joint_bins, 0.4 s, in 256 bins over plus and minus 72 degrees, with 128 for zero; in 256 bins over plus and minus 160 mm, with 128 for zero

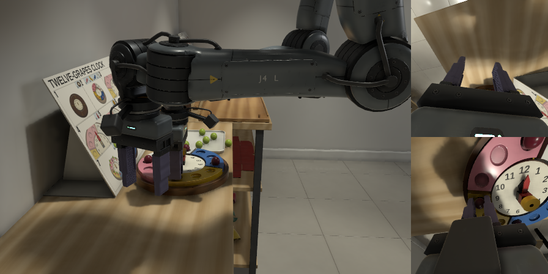R joints 3 -3 -45 81 5 -86 25, 333 46 49, 0 0 -100, 26 -97 0, 22. L joints -20 -10 15 117 -39 -97 -78, 300 250 122, 0 0 -100, 99 -16 0, 59. Torso joints 669. Base. Camera 14 746 403, 31 -89 -33, -94 -33 0

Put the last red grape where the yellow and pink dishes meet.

128 128 128 128 128 128 128 94 128 128 128 128 128 128 128 161 128 128 128 128
